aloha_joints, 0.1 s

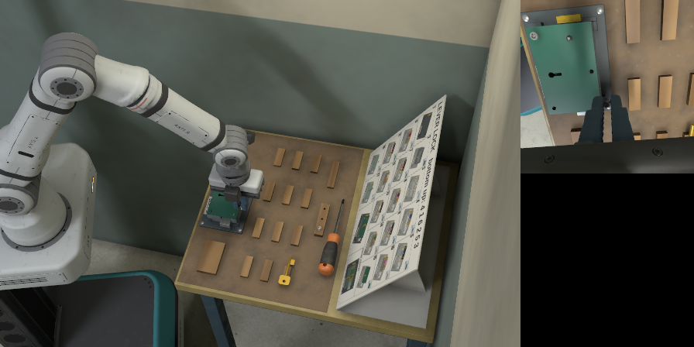R joints 1 28 115 0 37 -72, 533 -6 71, 0 0 -100, 95 -31 0, 8. Torso joints 516. Base. Camera 645 -918 1544, -4 56 -83, 100 -6 -8
[0.011, 0.492, 2.010, -0.002, 0.641, -1.264, 0.07, 0.516, 0.000, 0.000, 0.000]

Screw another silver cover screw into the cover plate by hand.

[-0.003, 0.418, 2.151, 0.000, 0.579, -1.251, 0.00, 0.516, 0.000, 0.000, 0.000]
